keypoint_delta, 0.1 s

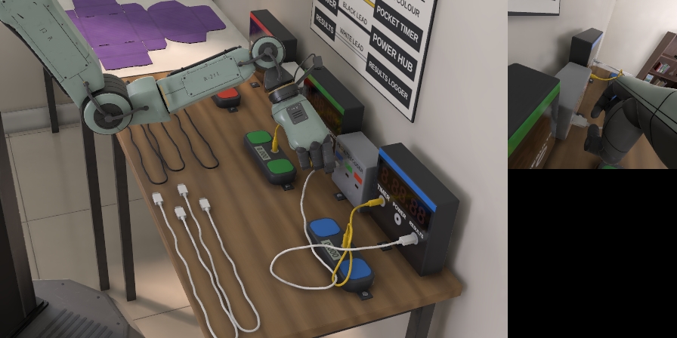R 178 863 1251, 31 95 6, 30 -4 -95, 5, tips 18 39 128, 24 72 131, 8 54 76, -13 52 68. Base. Camera 1702, 2 57 82, 100 -4 0

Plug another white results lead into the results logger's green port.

R473501479487500519502500507t503494500i499507499m500500507r500497508 B500500500
